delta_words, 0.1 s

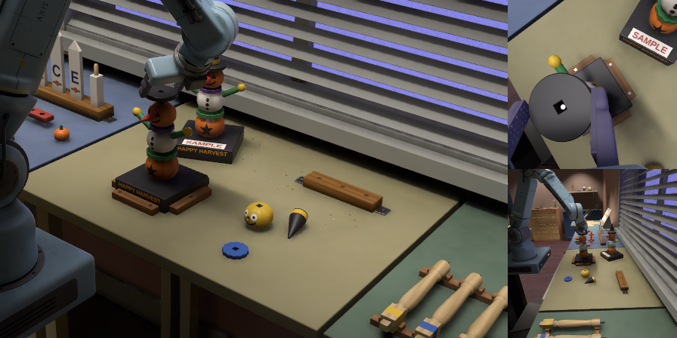R -114 599 1467, -33 77 55, 86 0 51, 60. Camera 817, 2 46 89, 100 -5 0

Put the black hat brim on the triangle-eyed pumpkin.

R down 9 close 10
